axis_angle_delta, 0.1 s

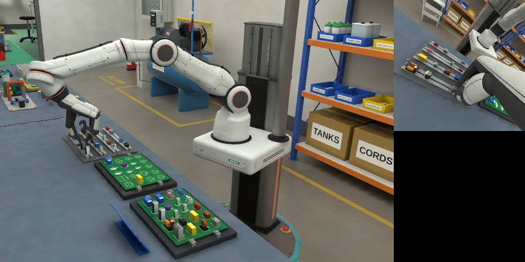R 565 -312 49, 4 -2 -100, -93 36 -5, 0, tips 21 51 176, 23 79 177, 9 62 99, -14 57 88, -30 57 80. Base. Camera 1356 882 605, -72 -60 -35, -64 76 3

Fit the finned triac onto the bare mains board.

position: 0.0 0.0 0.0; thumb: 0.2 2.0 -0.7; index: 0.3 -1.9 -0.8; middle: 0.0 0.0 -0.4; ring: 0.0 0.0 -0.4; little: 0.1 0.1 -0.3
base: 0.0 0.0 0.0
